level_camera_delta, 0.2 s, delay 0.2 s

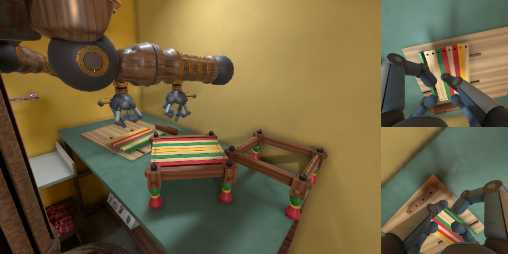R -77 377 1096, -2 100 3, -56 2 -83, 15, tips 0 0 179, 34 0 132, 0 34 133, -34 0 132. L -351 375 953, -5 100 9, -100 -5 2, 15, tips 0 0 179, 34 0 132, 0 -34 132, -34 0 132. Base. Camera 517, 1 37 93, 100 -3 0

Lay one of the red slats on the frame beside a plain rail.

R436527542502486501501t500500500i500500500m500500499r500500500 L460528489503473502500t500500500i500500500m500500500r500500500 B500500500
